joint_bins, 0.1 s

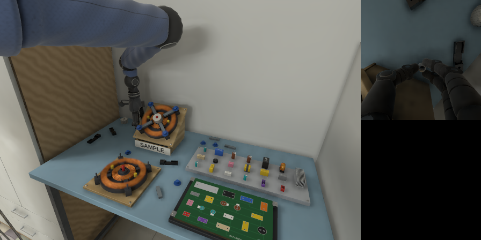R joints 88 4 -115 73 -69 1 130, 829 49 41, 3 -6 -100, 86 51 0, 7, tips 0 -16 176, 15 13 179, -15 14 178. Torso joints 853. Base. Camera 87 -697 583, 76 48 -44, 54 -84 1

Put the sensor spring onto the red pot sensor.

130 129 129 130 126 129 129 0 128 128 128 128 128 128 128 128 128 128 128 128 128
